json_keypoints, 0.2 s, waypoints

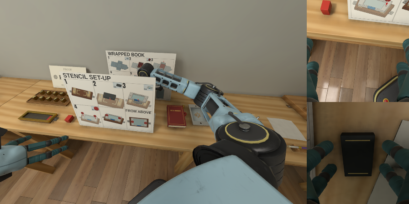R 513 -277 858, 0 0 -100, -87 50 0, 62, tips 19 -39 131, 19 39 131, -19 39 131, -19 -39 131. L 460 186 970, 58 -40 -70, -57 -82 -1, 112, tips 19 66 131, 19 -66 131, -19 -66 131, -19 66 131. Base. Head -35 46. Camera 119 -46 1336, 57 -40 -72, -57 -82 0
{"right": {"points": [512.9, -277.1, 977.8, 548.5, -297.6, 857.8, 477.3, -256.9, 857.8], "thumb": [18.6, -39.2, 131.1], "index": [18.6, 39.0, 131.0], "middle": [-18.6, 39.3, 131.1], "ring": [-18.6, -39.4, 131.1]}, "left": {"points": [389.9, 234.3, 1055.0, 422.4, 131.9, 970.1, 497.6, 240.0, 970.8], "thumb": [18.6, 66.1, 131.1], "index": [18.6, -66.1, 131.0], "middle": [-18.6, -66.1, 131.0], "ring": [-18.6, 66.1, 131.0]}, "base": [0.0, 0.0, 0.000], "head": [-0.609, 0.801]}

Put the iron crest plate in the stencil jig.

{"right": {"points": [511.9, -276.8, 959.0, 548.7, -297.8, 839.4, 476.5, -257.2, 838.7], "thumb": [18.6, -39.4, 131.1], "index": [18.6, 39.8, 131.0], "middle": [-18.6, 39.8, 131.1], "ring": [-18.6, -39.7, 131.1]}, "left": {"points": [390.0, 234.1, 1055.1, 422.5, 131.8, 970.1, 497.7, 239.9, 970.8], "index": [18.6, -66.2, 131.0], "middle": [-18.6, -66.2, 131.0], "ring": [-18.6, 66.2, 131.0]}, "base": [-0.2, 0.0, 0.000]}
